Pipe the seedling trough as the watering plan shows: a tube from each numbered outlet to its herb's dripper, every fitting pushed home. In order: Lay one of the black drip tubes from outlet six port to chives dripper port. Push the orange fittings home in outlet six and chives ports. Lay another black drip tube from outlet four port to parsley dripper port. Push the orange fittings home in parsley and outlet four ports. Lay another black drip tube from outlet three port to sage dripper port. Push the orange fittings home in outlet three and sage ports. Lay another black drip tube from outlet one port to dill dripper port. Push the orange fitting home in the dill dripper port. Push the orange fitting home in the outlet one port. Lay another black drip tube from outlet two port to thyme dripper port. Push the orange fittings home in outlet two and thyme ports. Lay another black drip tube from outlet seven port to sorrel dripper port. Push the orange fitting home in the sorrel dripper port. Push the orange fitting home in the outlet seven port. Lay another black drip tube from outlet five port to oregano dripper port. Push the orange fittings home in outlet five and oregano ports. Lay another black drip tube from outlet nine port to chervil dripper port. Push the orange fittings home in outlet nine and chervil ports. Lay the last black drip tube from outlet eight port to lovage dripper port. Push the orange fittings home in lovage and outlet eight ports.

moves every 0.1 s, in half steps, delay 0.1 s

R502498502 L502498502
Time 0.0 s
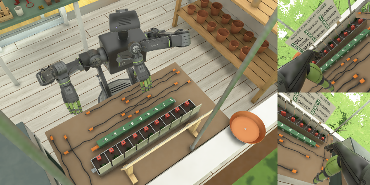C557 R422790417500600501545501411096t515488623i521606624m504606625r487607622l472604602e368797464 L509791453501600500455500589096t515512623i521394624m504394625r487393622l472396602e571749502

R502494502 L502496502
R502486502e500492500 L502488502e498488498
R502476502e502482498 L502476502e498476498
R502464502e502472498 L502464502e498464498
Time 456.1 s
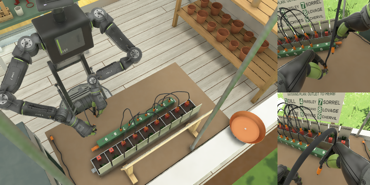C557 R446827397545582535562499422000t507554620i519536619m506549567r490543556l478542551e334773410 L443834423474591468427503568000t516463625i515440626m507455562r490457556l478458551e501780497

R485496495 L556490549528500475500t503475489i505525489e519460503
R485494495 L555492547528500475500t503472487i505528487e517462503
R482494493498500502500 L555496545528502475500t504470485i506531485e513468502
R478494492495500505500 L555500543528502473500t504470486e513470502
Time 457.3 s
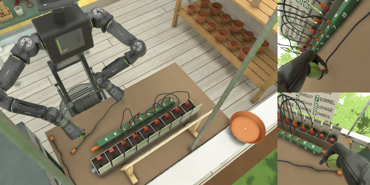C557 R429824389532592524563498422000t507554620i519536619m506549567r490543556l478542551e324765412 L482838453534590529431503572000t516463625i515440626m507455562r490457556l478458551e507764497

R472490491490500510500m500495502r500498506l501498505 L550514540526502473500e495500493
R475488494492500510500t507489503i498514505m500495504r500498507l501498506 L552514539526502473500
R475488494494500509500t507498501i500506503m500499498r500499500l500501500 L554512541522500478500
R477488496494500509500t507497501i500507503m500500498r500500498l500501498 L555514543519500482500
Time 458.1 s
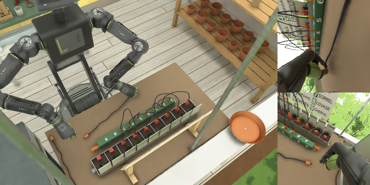C557 R418820386521597515563498422000t508548621i519542622m506544568r490541560l478540555e319762414 L506843470557565550433502574000t516463625i515440626m507455562r490457556l478458551e510765501

R490494500m500500504r500499504 L535504526
Rt505497502i501507503r500500502 L512500510502500498500
Rt504497502m500500501
Lt500485494i503516494
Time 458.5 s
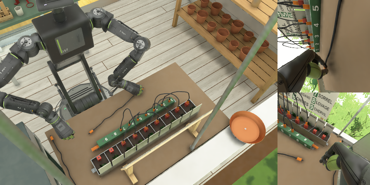C557 R416820385519597513563498422000t508548621i519543623m506544573r490540564l479540558e317761415 L512844475559562552433502574000t516463625i515440626m507455562r490457556l478458551e512763504

Ri500508503
Rt503496501i501506502
hold
Rt503498500i501503501
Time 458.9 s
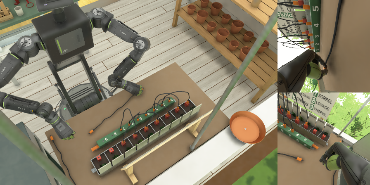C557 R417820385519597513563498422000t509547621i520545624m506543573r490540564l479540558e317761415 L512844475559562552433502574000t514463624i516440626m507455562r490457556l478458551e512763504

Rm500500498r500501498l500500499
Ri501503501m500500497l500500498
Rr500500497
Rm500500498r500500498l500500498
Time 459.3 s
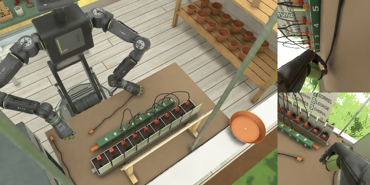C557 R417820385519597513563498422000t509548620i521545623m506543570r490541563l479540557e317761415 L512844475559562552433502574000t514463624i516440626m507455563r490457556l478458551e512764504

Rt502498501 Lt503485495
R506500509494498509500t502496501i501505502
R517504517483498519500t502488503i500511504m500500502r500500502l500500502
R524506522476498527500t502481502i499519504m500500505r500501503l500500503e553500476
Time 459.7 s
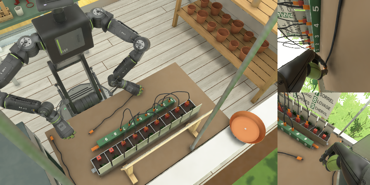C557 R417820386514598510564498423000t510546620i521547624m506543569r490541561l479540555e318761414 L512844475559562552433502574000t514463624i516440626m507455563r490457556l478458551e512764504

R526506522475498529500t501482502i498518502r500501503
R526506522474498527500t501489501i498512500r500500502l500500502
R524506522474498527500i498506499
R524506522475498529500t502499501i498502499r500499501
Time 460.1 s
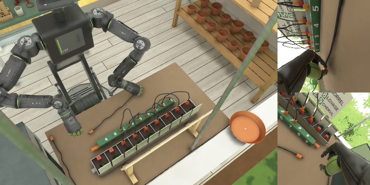C557 R423822390491599488566497425014t512527623i519567627m506543574r490541565l478539559e334762408 L512844475559562552433502574000t514463624i516440626m507455563r490457556l478458551e512763504

R524510522475500529500i498499499r500499501
R524512522475500529500
R522512520474498527500t501501500i498500499e582504495
R522514520474498527500 Lt504484495i502515495
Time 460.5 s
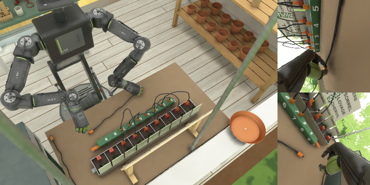C557 R427825394471591470567497426013t513527624i517566626m506543574r490540566l478540559e352764406 L512844475559562552433502574000t514463624i516440626m507455563r490457556l478458551e512763504

R524518522475498529500
R527528524477498529500t501500500i499500500
R529534525477498529500
R529540525474498527500
